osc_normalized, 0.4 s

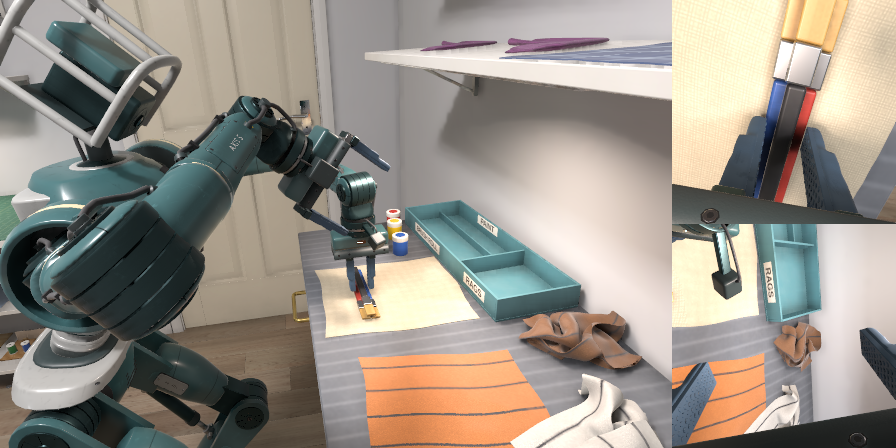R 452 -138 271, 74 20 -64, 62 16 77, 110. L 469 5 28, 0 -1 -100, -100 -1 0, 28. Base. Camera 345 -774 498, 9 92 -39, 99 -13 -7

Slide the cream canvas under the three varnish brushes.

[-0.014, 0.000, -0.062, 0.055, 0.021, -0.083, -1.00, -0.003, 0.008, 0.088, 0.000, 0.000, 0.000, 0.49, 0.000, 0.000, 0.000]
